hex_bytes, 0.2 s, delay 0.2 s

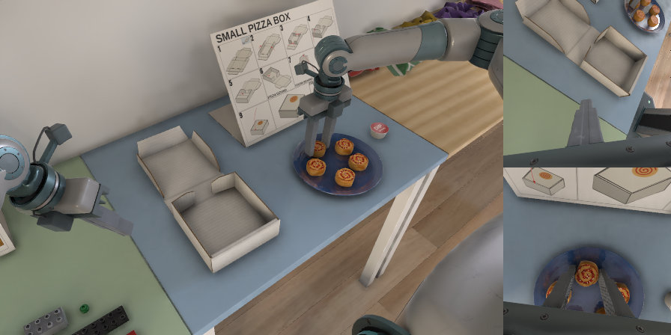R 182 655 733, 0 100 0, 82 0 57, 45. L -224 558 398, 39 88 27, 92 -33 -22, 0. Base. Camera 1421, 1 71 71, 100 -1 0

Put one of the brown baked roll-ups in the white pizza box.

8028057FF81080C801AF3800800800800800800FF1800800800
